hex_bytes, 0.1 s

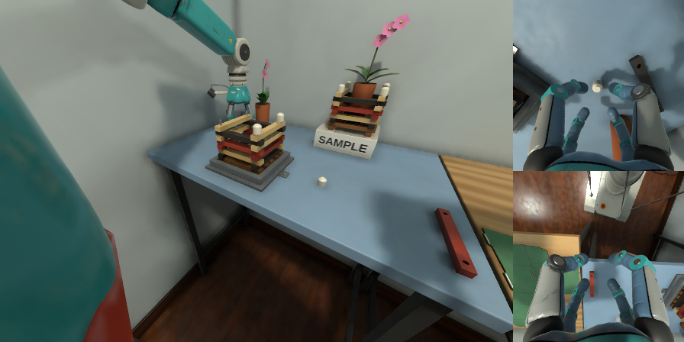R 200 82 28, 0 100 1, -25 -1 97, 44, tips 0 -28 123, 28 0 123, 0 29 123, -28 0 123. L -59 195 619, 1 100 0, -83 0 56, 44, tips 0 28 123, 29 0 123, 0 -29 123, -29 0 123. Base. Head 45 33. Camera 246, 0 54 84, 100 0 0

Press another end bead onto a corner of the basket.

800800800800800800A7780080080080080080080080080080080080081B80F865800800800C4E800785802792800803800873800866800800800800800800800
